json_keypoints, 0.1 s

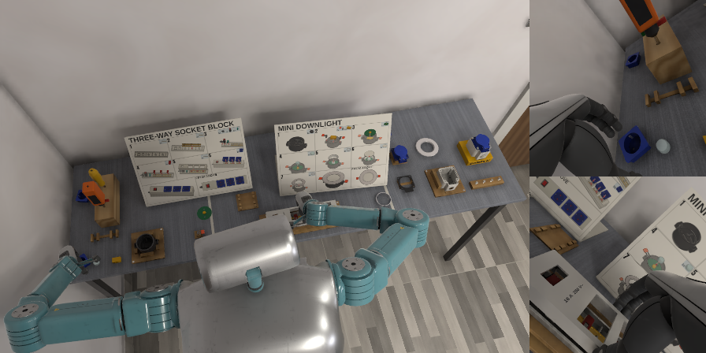R 433 -187 72, 0 0 -100, 100 7 0, 49, tips 16 10 125, 21 74 125, 4 75 125. L 348 610 77, 0 0 -100, -83 -56 0, 63, tips 15 -8 124, 21 -86 125, 4 -86 125. Base. Camera -215 -29 1498, 50 -3 -87, -13 -99 -4
{"right": {"points": [433.4, -186.9, 191.7, 398.6, -189.1, 71.7, 467.8, -184.2, 71.6], "thumb": [15.5, 10.1, 124.6], "index": [20.9, 74.4, 125.4], "middle": [3.9, 74.5, 125.2]}, "left": {"points": [348.6, 610.1, 196.9, 314.0, 587.4, 76.9, 382.9, 633.6, 76.9], "thumb": [15.1, -7.9, 124.3], "index": [21.2, -85.9, 125.4], "middle": [4.2, -86.1, 125.1]}, "base": [0.0, 0.0, 0.000]}

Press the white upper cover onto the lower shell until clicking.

{"right": {"points": [433.2, -186.9, 184.1, 406.1, -188.5, 64.0, 460.4, -184.7, 64.1], "thumb": [18.8, 51.2, 114.5], "index": [19.9, 48.5, 118.0], "middle": [4.4, 58.8, 120.3]}, "left": {"points": [348.3, 609.9, 196.7, 313.6, 587.1, 76.7, 382.7, 633.4, 76.8], "thumb": [15.2, -8.4, 124.3], "index": [21.3, -86.3, 125.4], "middle": [4.2, -86.6, 125.1]}}
